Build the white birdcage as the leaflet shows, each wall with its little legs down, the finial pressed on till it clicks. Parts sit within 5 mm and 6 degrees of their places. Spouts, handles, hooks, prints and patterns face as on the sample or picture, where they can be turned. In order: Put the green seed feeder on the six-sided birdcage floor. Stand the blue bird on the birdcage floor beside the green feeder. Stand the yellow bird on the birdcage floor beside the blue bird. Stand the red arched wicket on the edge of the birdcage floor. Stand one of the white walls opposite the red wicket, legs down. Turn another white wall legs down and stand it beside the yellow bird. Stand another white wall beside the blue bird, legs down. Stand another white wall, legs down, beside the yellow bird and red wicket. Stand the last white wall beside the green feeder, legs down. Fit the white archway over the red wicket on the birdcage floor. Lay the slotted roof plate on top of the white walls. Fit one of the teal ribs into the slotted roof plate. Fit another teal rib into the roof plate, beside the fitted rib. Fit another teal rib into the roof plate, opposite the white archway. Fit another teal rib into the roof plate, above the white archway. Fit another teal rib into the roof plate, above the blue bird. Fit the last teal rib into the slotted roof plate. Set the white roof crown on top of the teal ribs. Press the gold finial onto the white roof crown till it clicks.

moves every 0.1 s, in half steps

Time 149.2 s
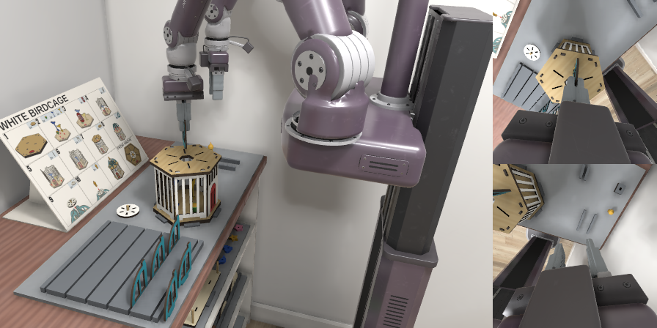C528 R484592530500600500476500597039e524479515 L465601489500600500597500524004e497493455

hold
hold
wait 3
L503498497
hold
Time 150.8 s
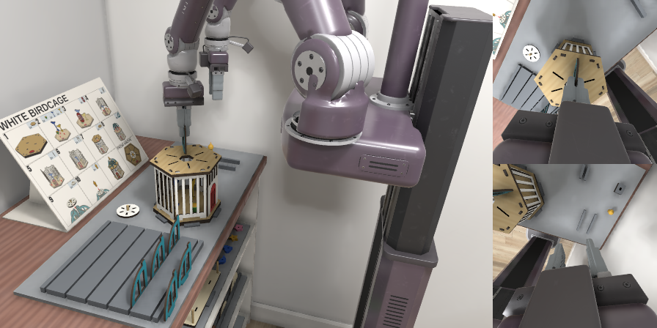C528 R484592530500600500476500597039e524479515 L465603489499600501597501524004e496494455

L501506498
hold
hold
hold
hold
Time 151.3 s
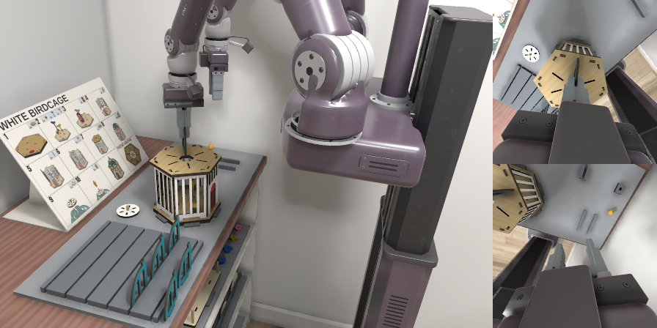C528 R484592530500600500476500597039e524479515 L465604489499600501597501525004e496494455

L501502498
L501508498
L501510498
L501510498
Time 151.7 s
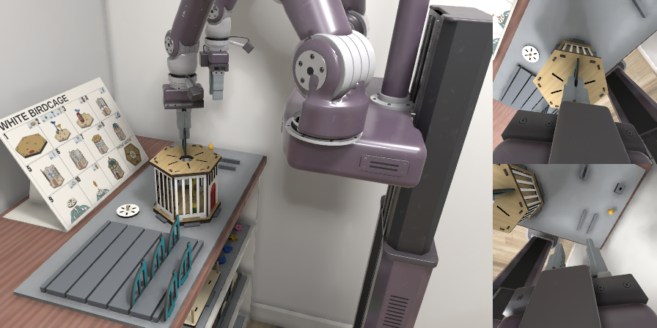C528 R484592530500600500476500597039e524479515 L465605489499600501597501524004e496495456

L501512498
L501510498
L501506498
L501500498
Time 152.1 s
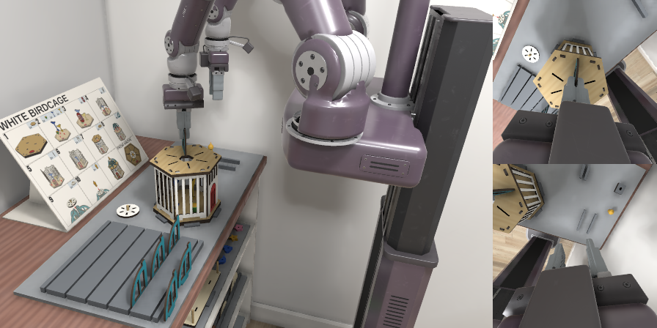C528 R484592530500600500476500597039e524479515 L465605489499600501597501524004e496495455

hold
hold
hold
L503500497500500500516
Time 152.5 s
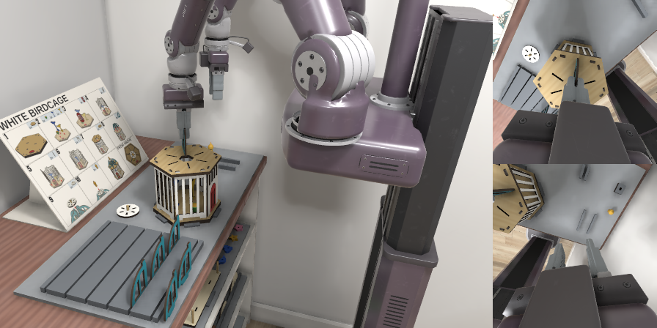C528 R484592530500600500476500597039e524479515 L465605489499600501597501524004e496495455

hold
hold
hold
hold
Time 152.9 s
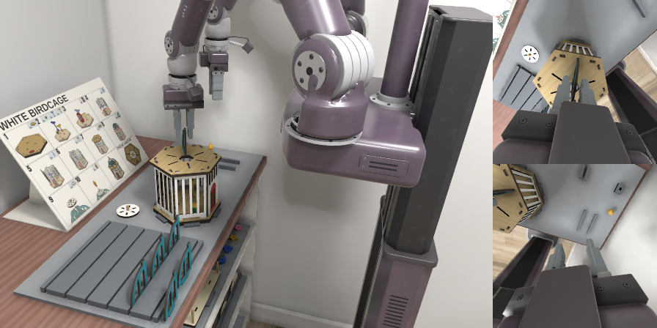C528 R484592530500600500476500597039e524479515 L465605489499600501597501524020e496495455

hold
hold
hold
R501492498 L499488498
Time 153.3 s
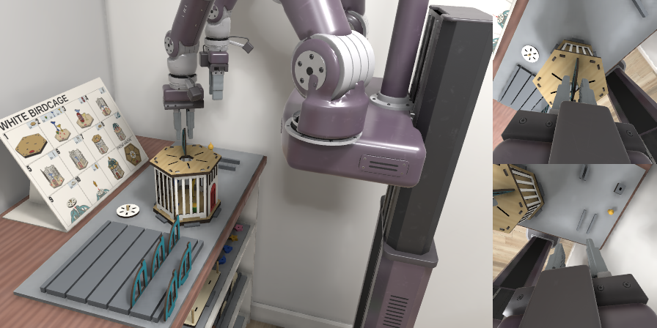C528 R484592530500600500476500597039e524479515 L465605489499600501597501524020e496495455

R501486498 L501474498
L503454495500502500500
L501438489500504500500
R501504498 L501444465500510500500
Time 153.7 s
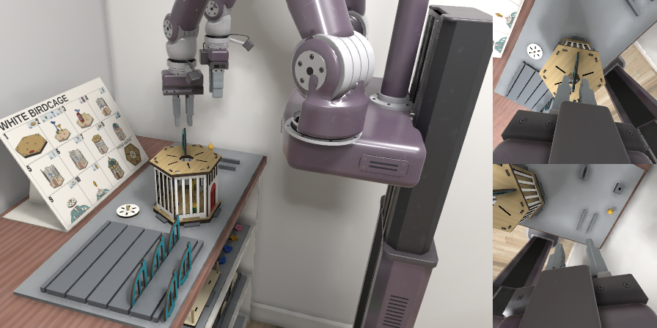C528 R484591530500600500476500597039e525478515 L465595487499600501598501522020e498489452

R501510498 L501462437500516500500
L500498419499520498500
L500528411499524498500
L502542408498526501500
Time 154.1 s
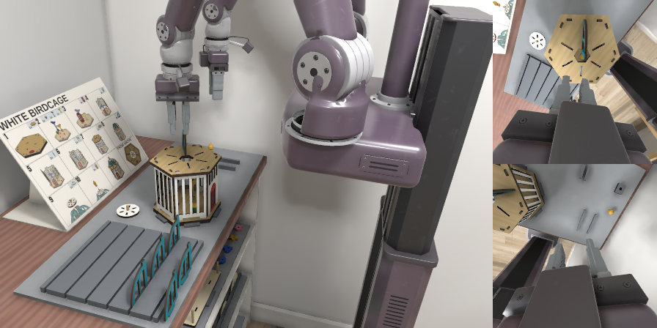C528 R484592530500600500476500597039e524479515 L465596469500600501600500506020e498484443

L502546408498524501500
L504546410498524501500
L504546410498524501500
L503548412498524501500
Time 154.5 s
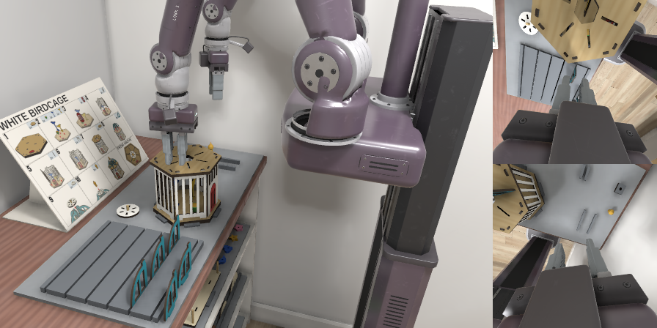C528 R484592530500600500476500597039e524479515 L465606450500600501599500488020e493486436

L502554416500524500500
L501562429500520500500
L501568444498514501500
L502572464498510501500
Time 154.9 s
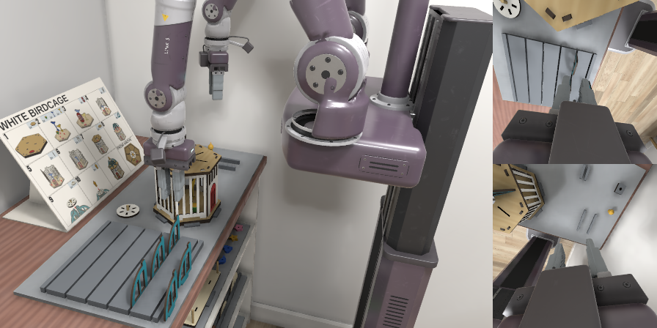C528 R484592530500600500476500597039e524479515 L465621436501600500597499474020e484495430

L503568481
L504550491499502502500
L503530497
L502514499
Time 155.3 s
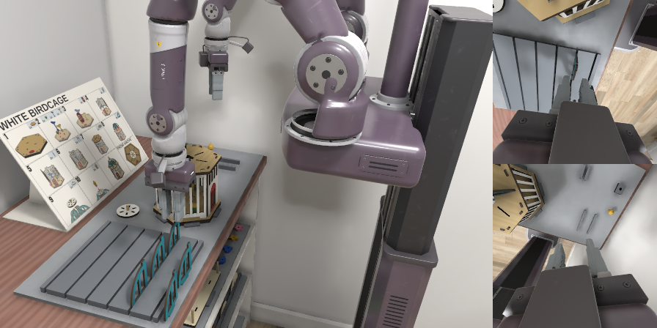C528 R484592530500600500476500597039e524479515 L466631435500600500596500473020e479505430

hold
hold
hold
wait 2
L501498502
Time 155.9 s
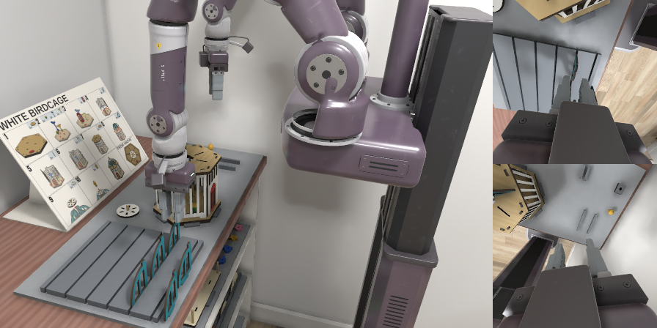C528 R484592530500600500476500597039e524479515 L465631435500600500596500473020e479505430

hold
hold
hold
L499510498
L499522498
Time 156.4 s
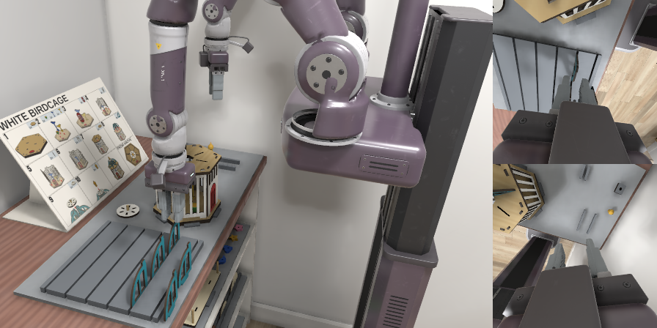C528 R484592530500600500476500597039e524479515 L465632435500600500596500473020e478506431

L502532499501502502500
Re500500500 L502536499e496536501
L502532499e498532499
Re500504500 L502524499e499526498
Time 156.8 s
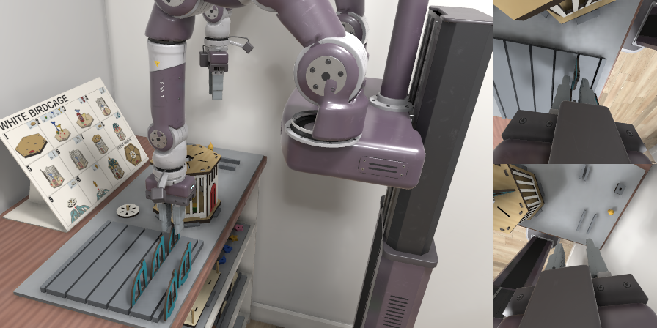C528 R484592530500600500476500597039e524479515 L465639435500600500596500472020e477514431

R502498499 L502512499e499512498
Le498502499
hold
L502500499500500500480
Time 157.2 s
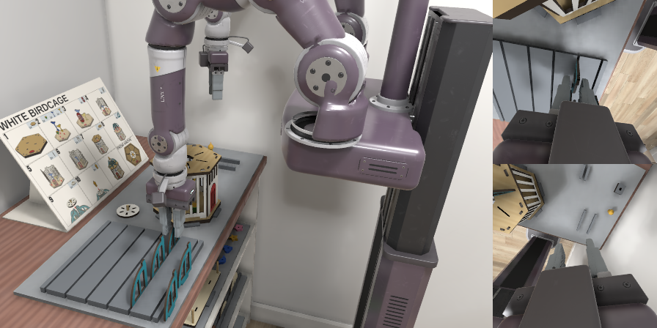C528 R484592530500600500476500597039e524479515 L465641435499600500596501472020e477515431

hold
hold
hold
hold
hold
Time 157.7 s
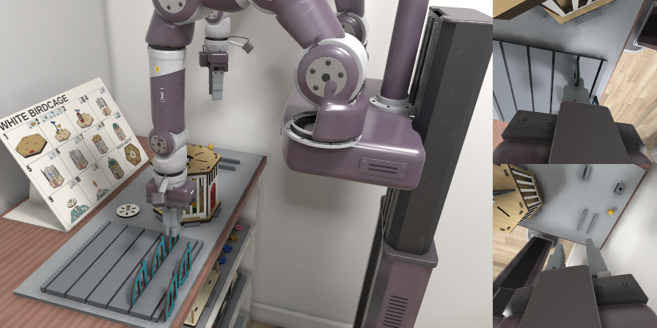C528 R484592530500600500476500597039e524479515 L465641435499600500596501472004e476515431

R502492499 L502486499
R502486499 L502472499
L502452499
L502432499
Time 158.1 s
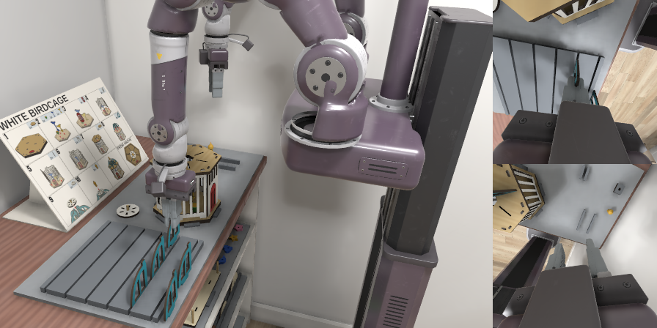C528 R484591530500600500476500597039e525478515 L465633435499600500596501472004e478510430

R504504499 L500420500
R502510499 L501416502499496498500
L502416508499486498500
R502502499 L504416515500474500500
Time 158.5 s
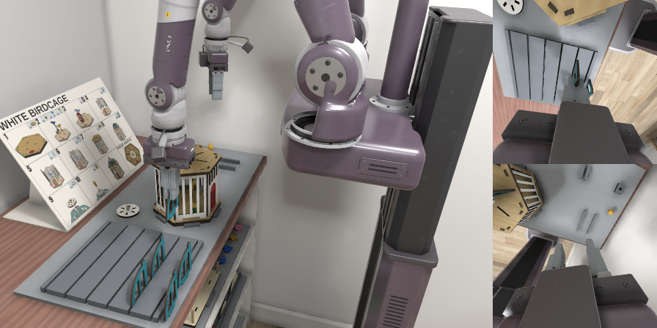C528 R484592530500600500476500597039e524479515 L465615436499600500598501479004e486494428

L508422529500454500500
L510430545499436498500
L513442553501426498500
L511454555501420498500
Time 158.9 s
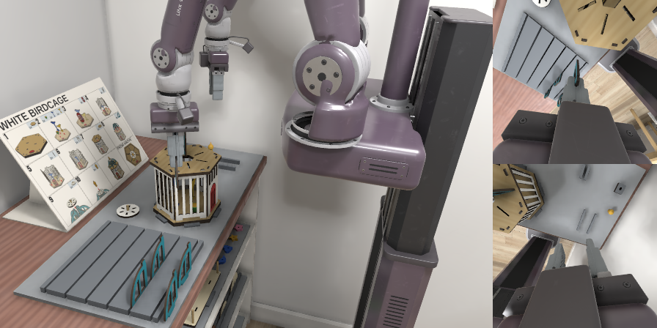C528 R484592530500600500476500597039e524479515 L467601446499600500596501527004e496484430

L511460555499418498500
L512460557500418500500
L512460557502418499500
L514460556502416499500
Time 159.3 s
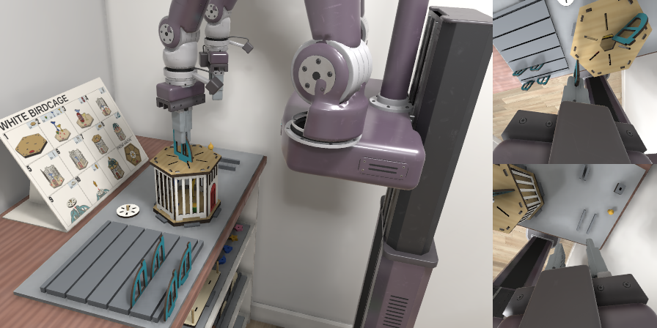C528 R484592530500600500476500597039e524479515 L469592458499600500562501578004e502480434

L514460556500416500500
L513462554500418500500
L513462554502418499500
L511460555502418499500
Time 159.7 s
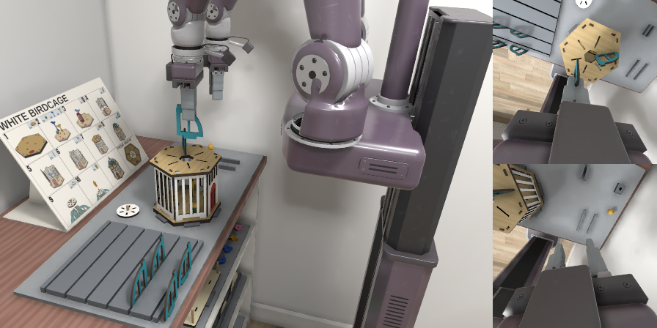C528 R484592530500600500476500597039e524479515 L472584470500600500504500600004e507477437

L513462554500420500500
L513466554500420500500
L511484553502420499500
L511510549502424499500
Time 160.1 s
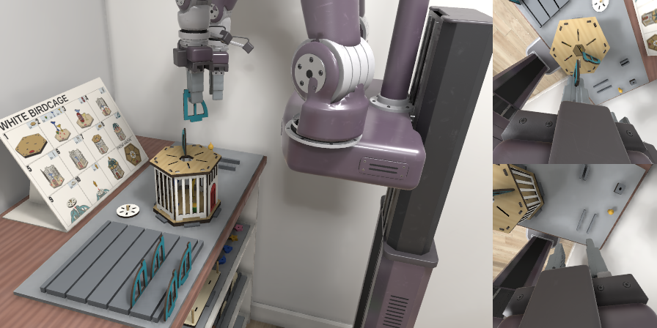C528 R484592530500600500476500597039e524479515 L474579482500600500446500584004e509477442

L510544535500446500500
L505568517501472502500
L503574503502490501500
L503566497
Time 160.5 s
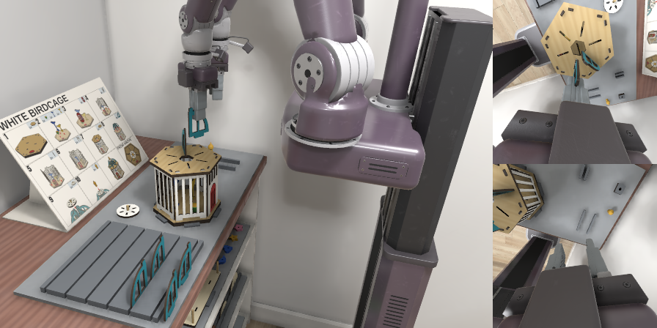C528 R484592530500600500476500597039e524479515 L475593487500600499430501572004e505484450

L503546495
L503528495
L501518498
R501498498 L501514498
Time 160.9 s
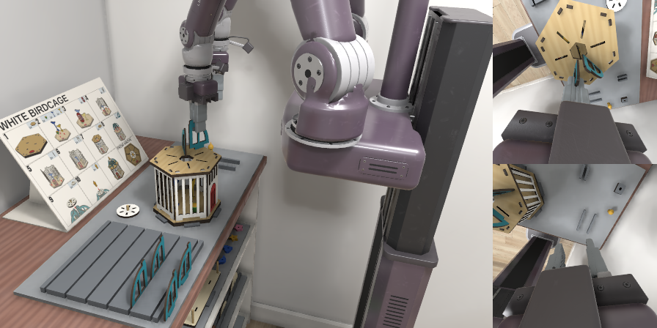C528 R484592530500600500476500597039e524479515 L475600486500600500431500572004e503489452

L501508498
L501502498
hold
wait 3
R501498496
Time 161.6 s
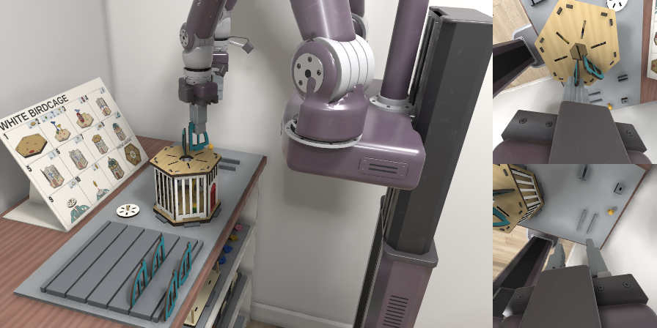C528 R484592530500600500476500597039e524479515 L475601486500600500431500572004e502489453

L503498497
hold
hold
hold
L499504498500498500500
